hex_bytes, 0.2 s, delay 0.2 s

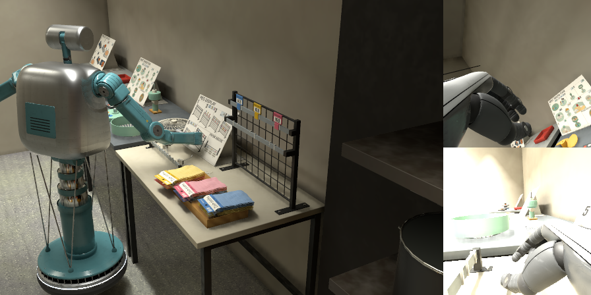R -304 963 2499, -79 59 18, -4 -34 94, 13, tips 15 27 124, 15 67 125, 6 43 75. L -1000 674 2806, 35 58 74, -25 82 -52, 13, tips 15 -33 124, 22 -61 126, 4 -61 125. Base. Camera 1005, 0 37 93, 100 0 0

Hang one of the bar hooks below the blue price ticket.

7E67F586680780F81CDBC800800800800800800800800800800800800800800800DC1800800800800800800800800800800800800
